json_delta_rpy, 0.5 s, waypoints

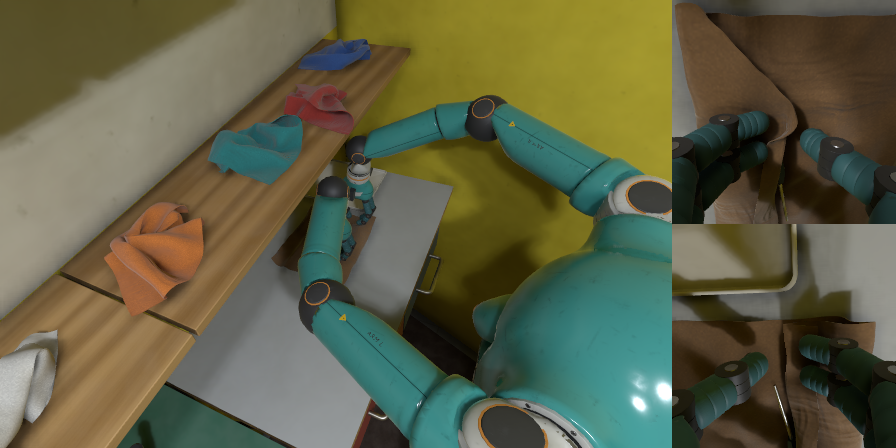R 637 -194 847, 9 4 -99, -95 -28 -10, 20, tips 0 -19 146, 12 18 147, -12 18 147. L 593 -56 853, 14 -6 -99, 95 30 11, 20, tips 0 20 145, 12 -18 146, -12 -18 147. Base. Camera 84 419 1659, 51 -49 -71, -74 -66 -7

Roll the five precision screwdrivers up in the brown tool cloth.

{"right": {"position": {"x": 3.4, "y": 0.6, "z": -0.6}, "grip": 0.18, "thumb": {"thumb_x": 0.0, "thumb_y": -1.6, "thumb_z": -0.1}, "index": {"index_x": 0.0, "index_y": 1.0, "index_z": 0.0}, "middle": {"middle_x": 0.0, "middle_y": 0.9, "middle_z": 0.1}}, "left": {"position": {"x": 3.4, "y": 1.2, "z": 0.2}, "rotation": {"roll": 0.0, "pitch": 0.0, "yaw": -0.1}, "grip": 0.18, "thumb": {"thumb_x": 0.0, "thumb_y": 0.7, "thumb_z": -0.1}, "index": {"index_x": 0.0, "index_y": -1.3, "index_z": 0.0}, "middle": {"middle_x": 0.0, "middle_y": -1.1, "middle_z": -0.1}}}
